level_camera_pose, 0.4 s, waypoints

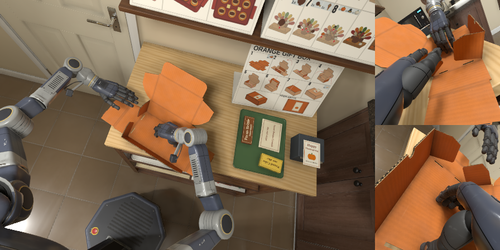R -7 950 282, 0 100 1, -86 -1 52, 79, tips 15 -1 124, 21 93 126, 4 93 125, -12 95 122, -28 95 107. L -231 928 436, 34 90 -26, -88 40 25, 36, tips 58 -98 79, 27 -143 97, 4 -153 102, -17 -144 98, -39 -118 91. Base. Camera 1876, 9 93 35, 100 -9 0
R498737321500600501414499552079t500500500i500500500m500500500r500500500l500500500 L442732359534590474412540525036t500500500i500500500m500500500r500500500l500500500 B500500500

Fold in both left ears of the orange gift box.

R498740320500600500414500551077t500502501m500500501 L443732359534590474412540525048t520513498l500498498
